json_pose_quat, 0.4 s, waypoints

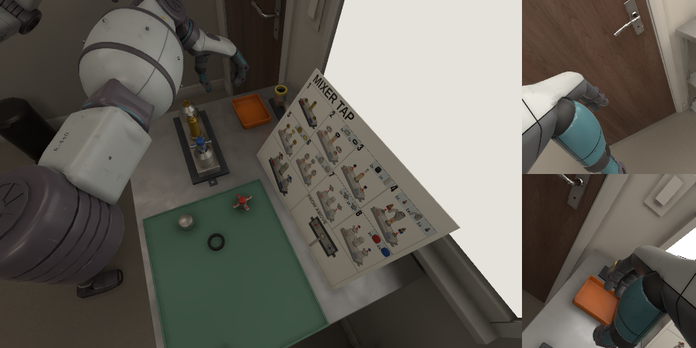R 845 -19 145, 1 -2 -100, 100 5 1, 63, tips 22 17 153, 34 100 154, 9 100 154. L 705 475 204, 0 0 -100, -100 0 0, 119, tips 22 14 152, 30 -130 154, 6 -130 154. Base. Camera 691 -611 618, 23 47 -85, 91 -41 2
{"right": {"position": [0.845, -0.019, 0.145], "rotation": [0.012, 0.690, 0.724, -0.003], "gripper": 0.063, "thumb": [0.022, 0.017, 0.153], "index": [0.034, 0.100, 0.154], "middle": [0.009, 0.100, 0.154]}, "left": {"position": [0.705, 0.475, 0.204], "rotation": [0.002, 0.707, -0.707, 0.000], "gripper": 0.119, "thumb": [0.022, 0.014, 0.152], "index": [0.030, -0.130, 0.154], "middle": [0.006, -0.130, 0.154]}, "base": [0.000, 0.000, 0.000]}

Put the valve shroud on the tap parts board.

{"right": {"position": [0.738, -0.008, 0.138], "rotation": [0.001, 0.812, 0.584, 0.003], "gripper": 0.062, "thumb": [0.022, 0.016, 0.153], "middle": [0.009, 0.099, 0.154]}, "left": {"position": [0.706, 0.475, 0.205], "rotation": [0.001, 0.707, -0.707, 0.000]}}
